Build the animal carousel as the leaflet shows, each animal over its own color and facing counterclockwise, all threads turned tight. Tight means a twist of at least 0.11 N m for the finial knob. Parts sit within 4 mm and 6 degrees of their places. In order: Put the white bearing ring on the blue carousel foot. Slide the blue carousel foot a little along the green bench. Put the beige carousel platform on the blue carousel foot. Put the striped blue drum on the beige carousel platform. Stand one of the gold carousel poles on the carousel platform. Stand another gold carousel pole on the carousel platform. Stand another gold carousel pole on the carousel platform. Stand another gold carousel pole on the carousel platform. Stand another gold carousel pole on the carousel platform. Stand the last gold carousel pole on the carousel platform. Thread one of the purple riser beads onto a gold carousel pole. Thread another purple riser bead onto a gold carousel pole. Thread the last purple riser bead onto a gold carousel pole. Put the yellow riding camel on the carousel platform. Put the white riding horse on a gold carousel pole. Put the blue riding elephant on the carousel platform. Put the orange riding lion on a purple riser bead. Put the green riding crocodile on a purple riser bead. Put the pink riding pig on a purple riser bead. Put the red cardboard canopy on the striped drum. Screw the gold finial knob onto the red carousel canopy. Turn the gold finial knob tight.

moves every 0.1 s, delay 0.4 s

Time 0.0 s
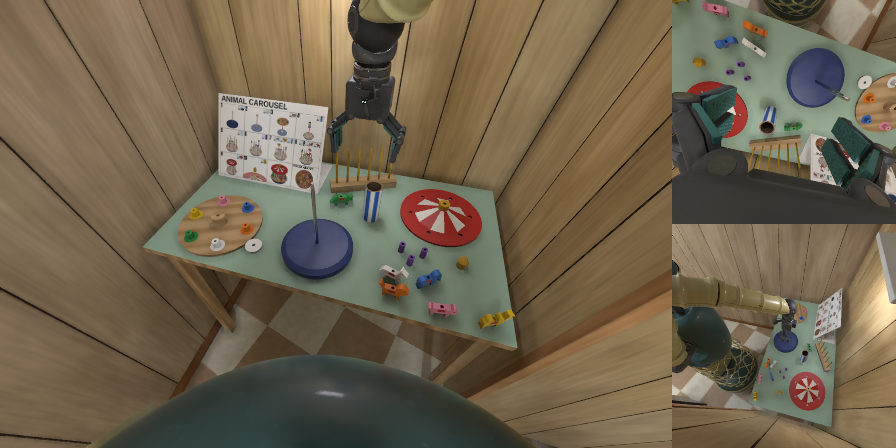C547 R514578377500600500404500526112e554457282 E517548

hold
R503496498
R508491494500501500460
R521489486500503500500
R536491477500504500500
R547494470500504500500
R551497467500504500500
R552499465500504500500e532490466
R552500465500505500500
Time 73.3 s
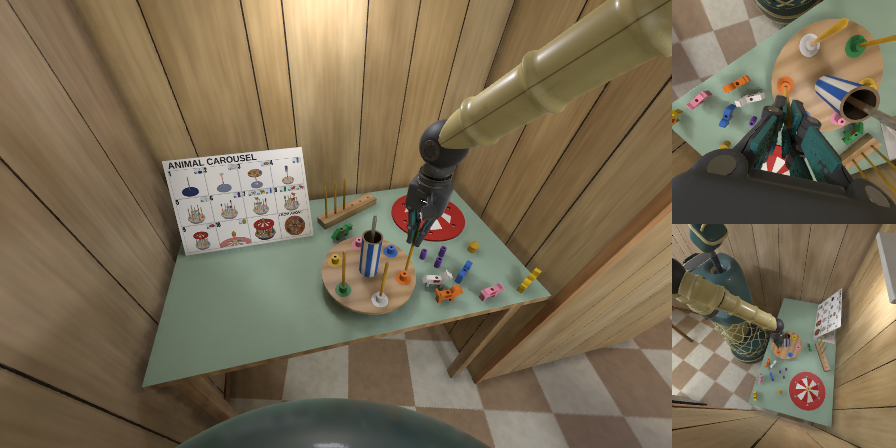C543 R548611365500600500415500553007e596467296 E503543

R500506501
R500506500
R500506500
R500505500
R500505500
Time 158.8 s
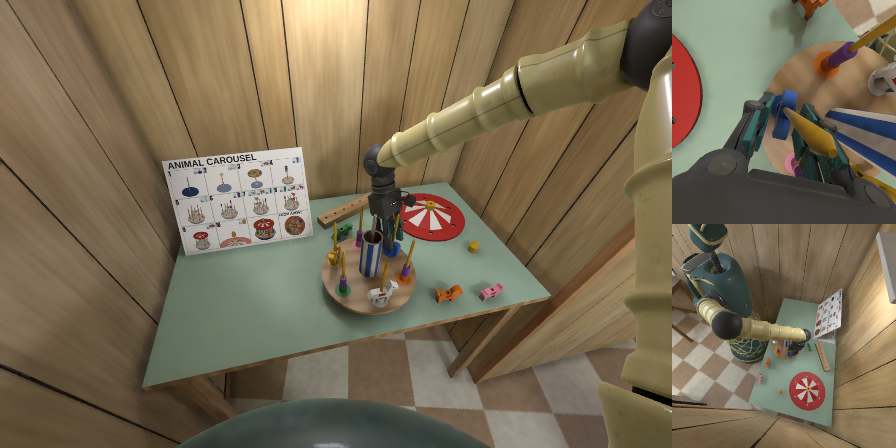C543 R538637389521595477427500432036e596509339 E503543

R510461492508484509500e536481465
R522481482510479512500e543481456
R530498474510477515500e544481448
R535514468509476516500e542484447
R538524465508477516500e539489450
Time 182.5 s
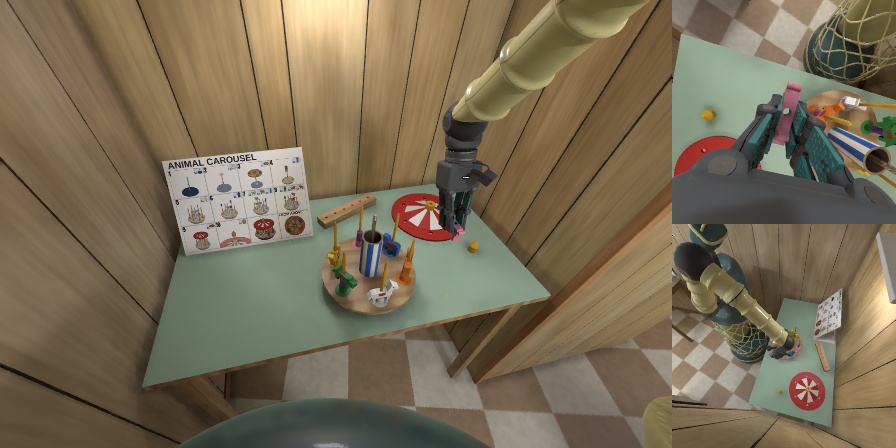C543 R567606373510595471404501471016e574467305 E503543

R451480519500468500500
R455484518500468501500
R457489517500468501500
R461496515500469500500
R465502513501469500500
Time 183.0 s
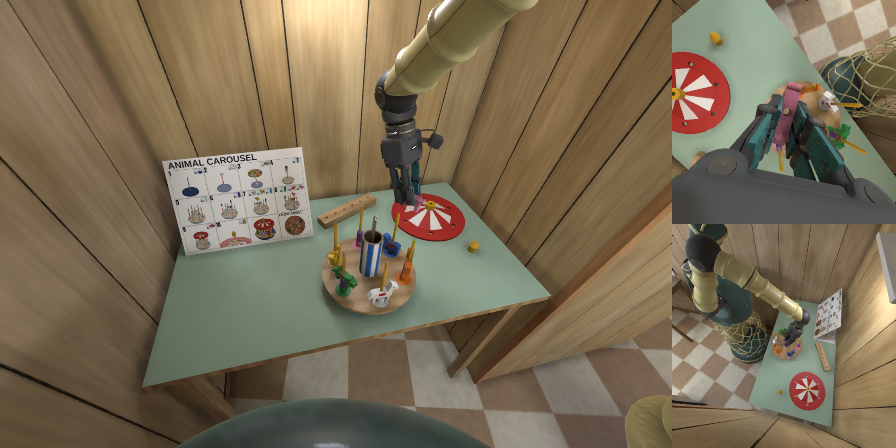C543 R540594383525595481438500422016e562466305 E503543

R472512510501469501500
R480520508500471501500
R489522505500478501500
R495519502501485501500
R499511500
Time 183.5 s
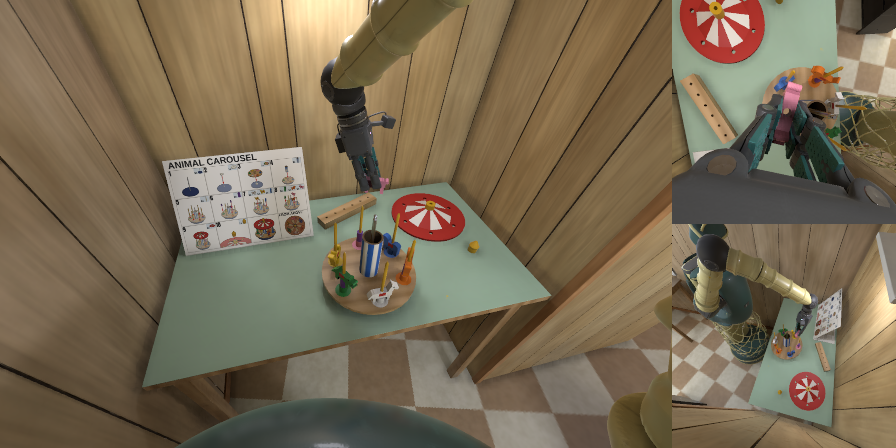C543 R518591391531595497492500400016e555468309 E503543

R500503499500498500500
hold
hold
hold
hold
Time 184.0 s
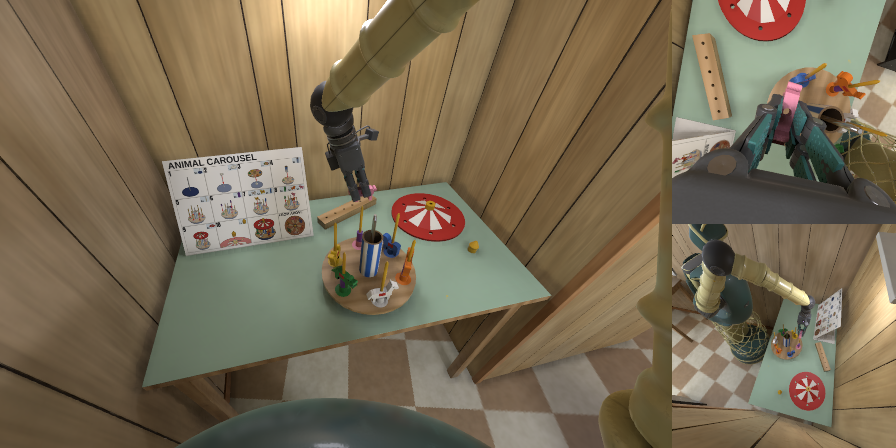C543 R513600393530595507522500402016e555471313 E503543

R501500500
hold
hold
R500499499
hold
hold
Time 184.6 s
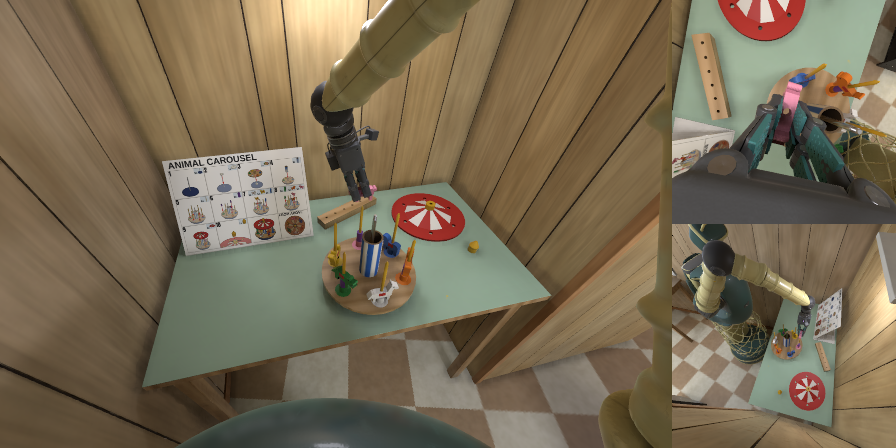C543 R514600393530595506522500403016e555471313 E503543

R500505501
R500511501
R500513501500499500500
R499513500e500506507
R500513499
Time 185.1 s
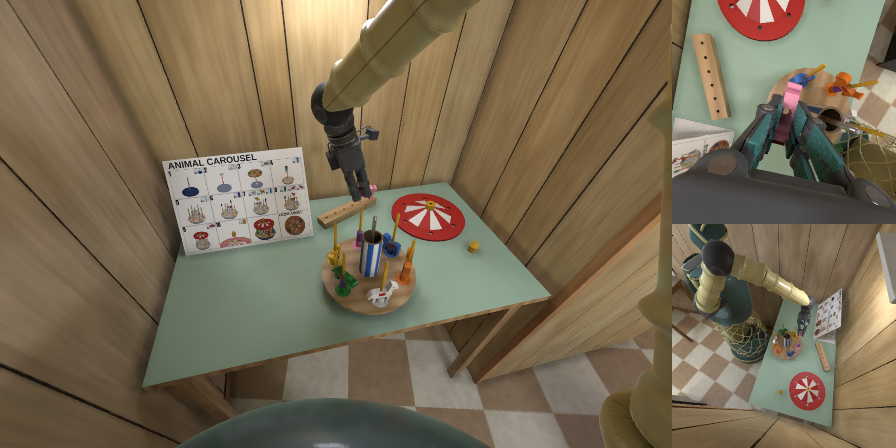C543 R514600393530595507522500402016e555471313 E503543

R500513500
R500512500
R499512500
R500514500
R500519500
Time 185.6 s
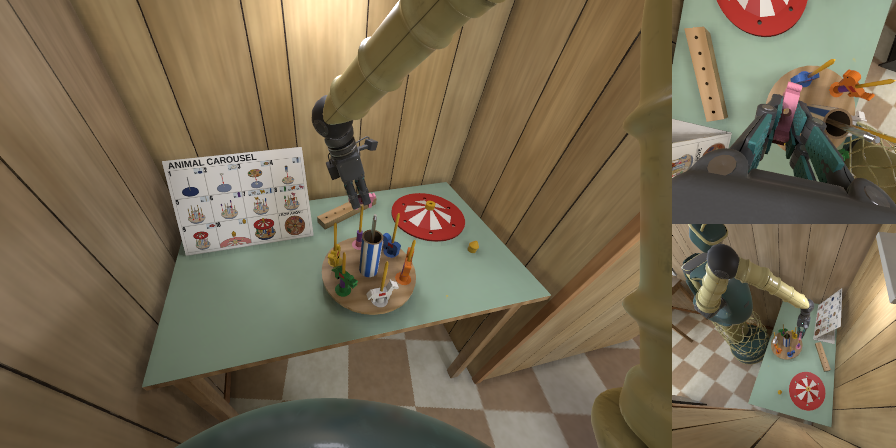C543 R514607393530595507523499403016e554474316 E503543

R500529500
R500537500
R499539499
R499534499
R500525499
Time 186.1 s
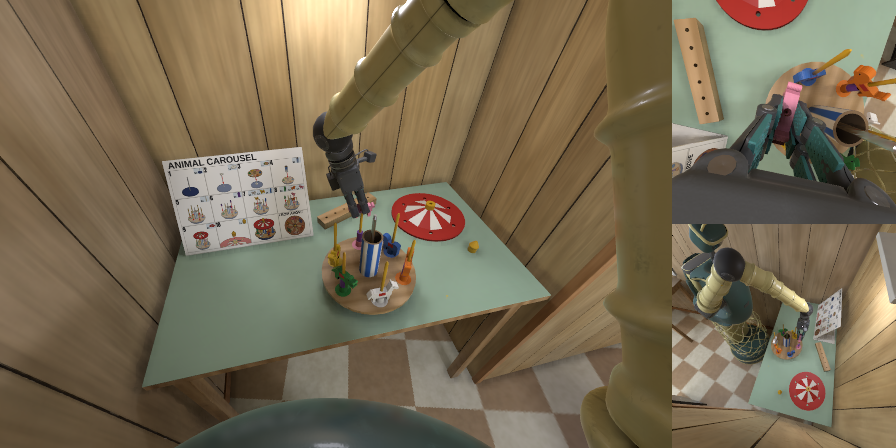C543 R514616393530595507523499403016e551477320 E503543

R500516500500500500520
R500508500
Re503501502
hold
hold
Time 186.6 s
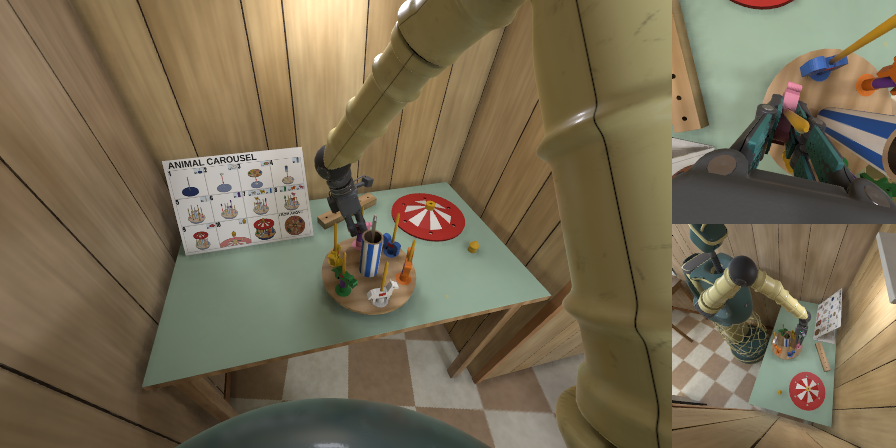C543 R514633393530595506523499403016e545485328 E503543

hold
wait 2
R500490500
R500478500
R500463499
R500452499
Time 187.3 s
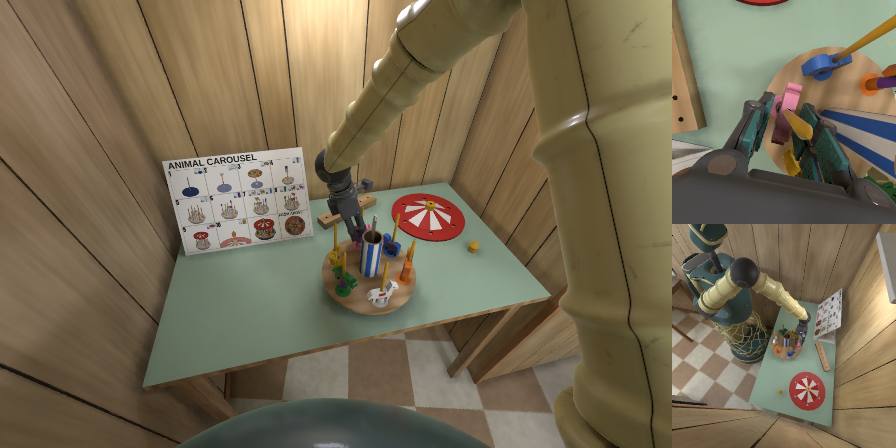C543 R514635393530595506523499403036e545487329 E503543

R502446501500500501500
R505449504499500502520e528482480
R517460512499500504500e537491489
R529474521499501505500e542500498
R540489529499501505500e544509506
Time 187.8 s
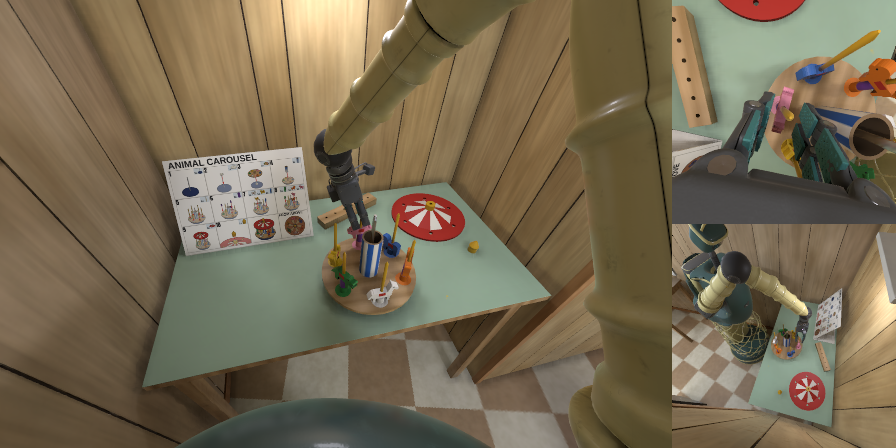C543 R514620393530595507523500403036e549479322 E503543

R545502532498500505500e542516512
R547511533498500505500e540521515
R547515532499500504500e536523515
R546518532500500504500
R546519532500500504500
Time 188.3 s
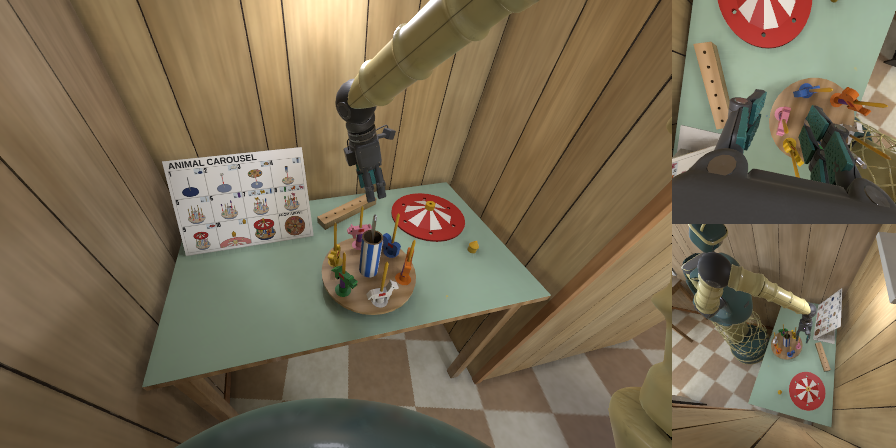C543 R525602401523597505522500403056e569476318 E503543

R545519532500500504500
R544519531500500504500
R545521531500500504500
R544524531500500504500
R541529529500500504500e525538515
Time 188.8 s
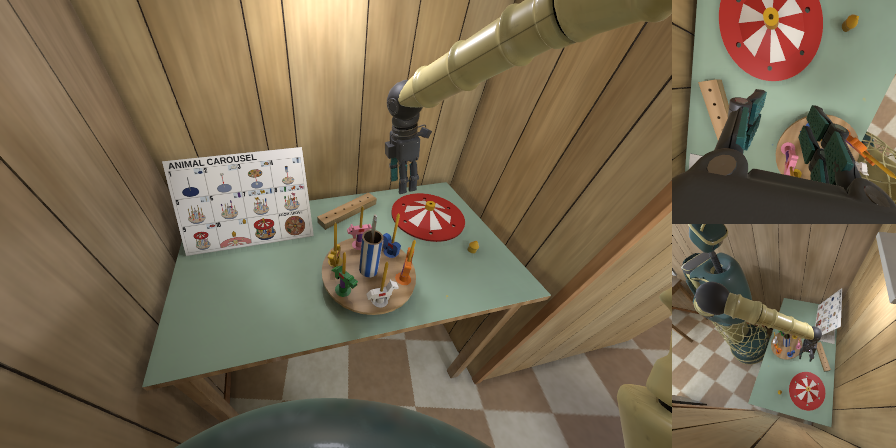C543 R550610419514599502523499403056e589489327 E503543

R539534527500500504500e523541515
R531539522500500504500e518540515
R522541516500500504500
R512534509
R504523504501500501500
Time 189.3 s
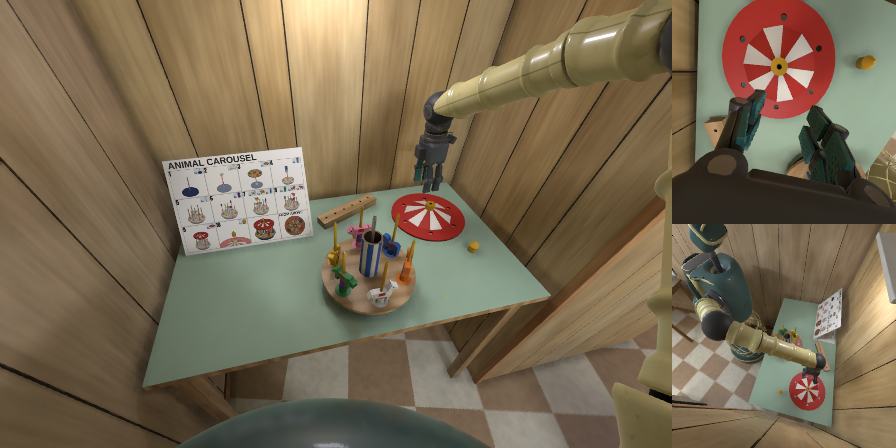C543 R573622436506600500523499403056e603508335 E503543

R499511500501500501500
hold
hold
hold
hold
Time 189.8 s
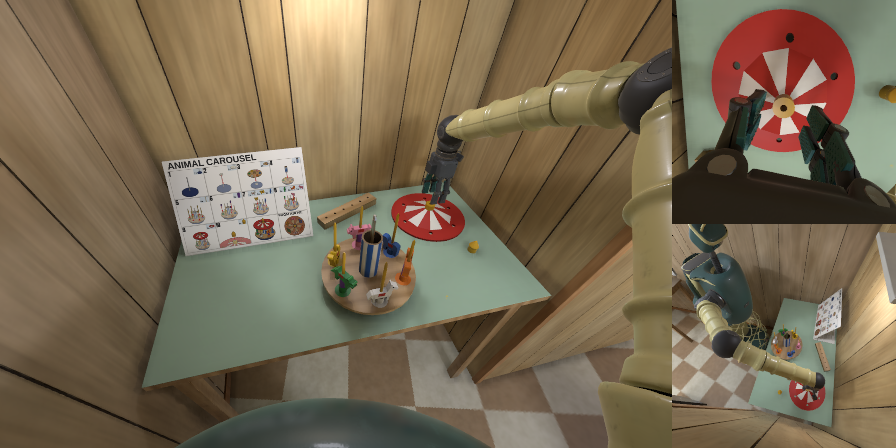C543 R584641444500600499523499403056e609525341 E503543

hold
R499499500
hold
hold
R499500500
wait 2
R500505500
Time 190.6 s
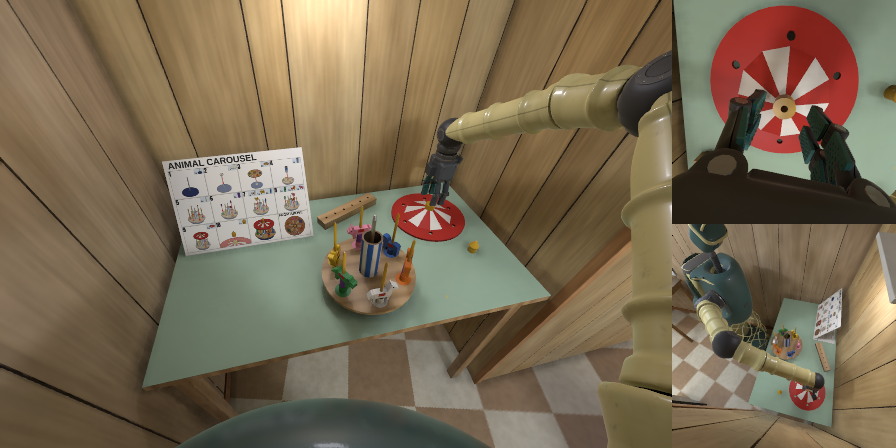C543 R584641444500600500522500403056e609525342 E503543

R501512500
R501518500
R501520500
R501516500
R500511500
R499506500
hold
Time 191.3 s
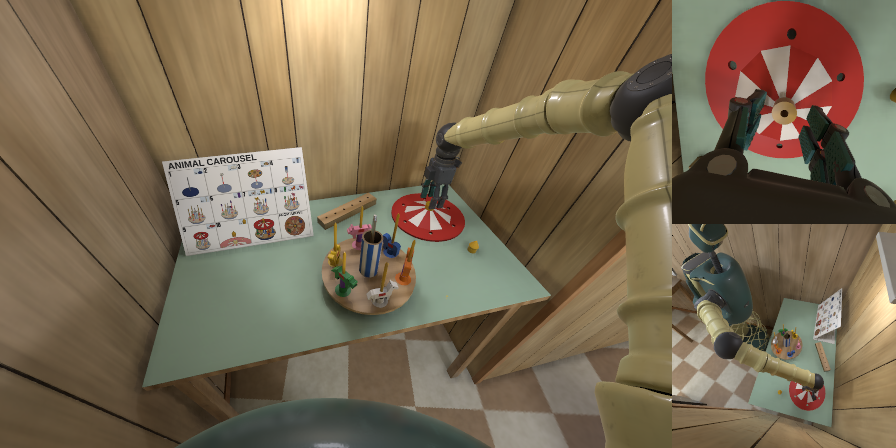C543 R584646444500600500522500403056e609528343 E503543

hold
R500499499500500500460
R500499499500500500460
R500499500500500500460
R499499500500500500460
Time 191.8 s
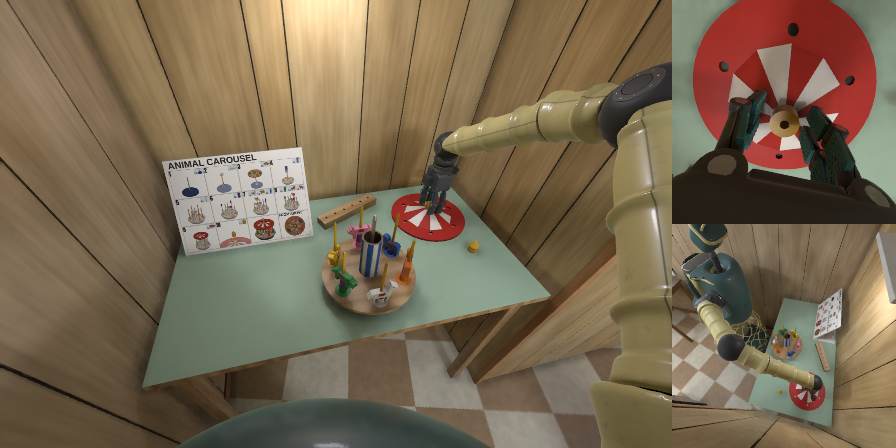C543 R584652444500600500522500403056e608531344 E503543

R499501500500500500490
R500500500500500500490
R500500500500500500490
hold
hold
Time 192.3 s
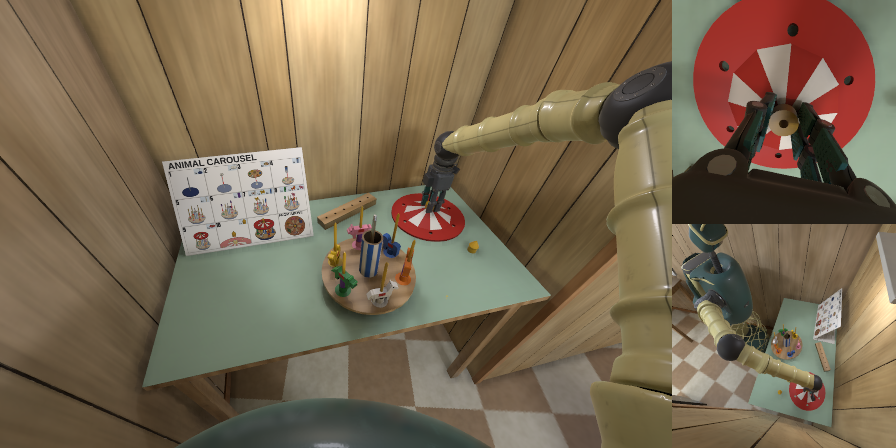C543 R584651444500600500522500403032e609531344 E503543

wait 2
R499491500
R499479500
R499462499500499500500
R498450498500498500500e505476487
R496442496500497500500e505472484
R493442492500497500500e503470482
R489442488500496500500e501467480
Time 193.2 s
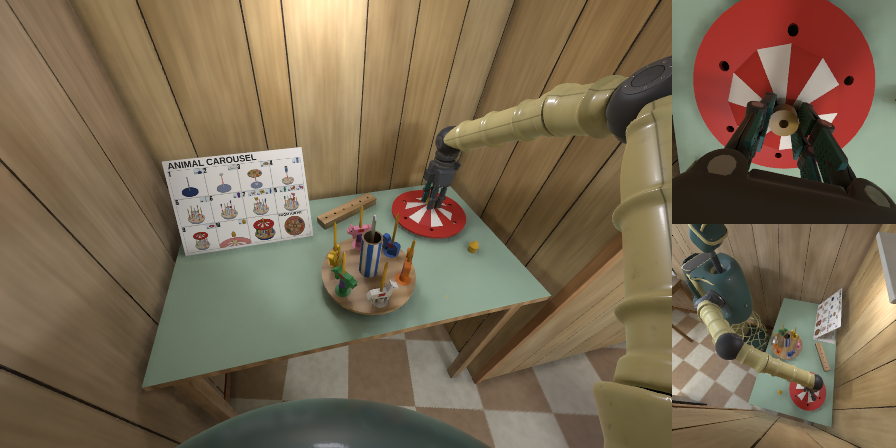C543 R584646444500600500523500403032e609528343 E503543

R485444483499496500500e501467479
R480447478499496500500e500466478
R476452473499496500500e500467476
R472456469499496500500
R470460466500497500500
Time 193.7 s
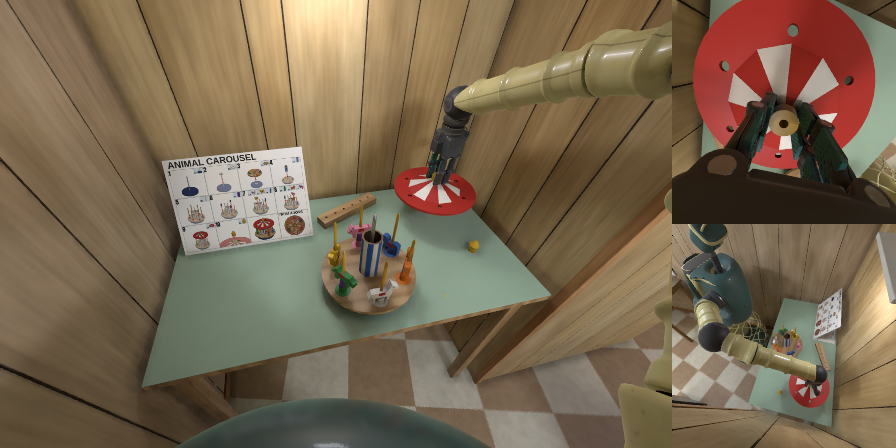C543 R581616440500600501529501404032e611512334 E503543

R467465463500497500500
R465468461499496500500
R465470461499496500500
R465470460499497501500e497476475
R465471459499497501500e498478476
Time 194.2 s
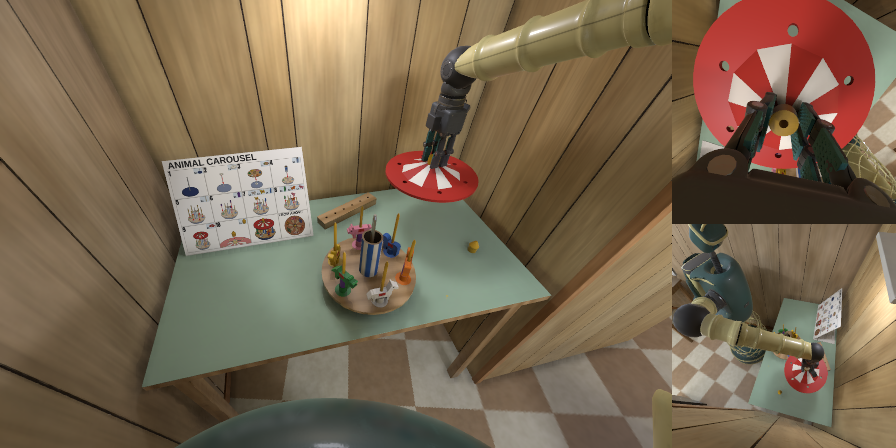C543 R568592424500600501535501406031e611494320 E503543

R465471459499497500500e496479476
R465471460499496500500e493479476
R464472460499496500500e492480476
R463475459499497501500
R464481458499496501500
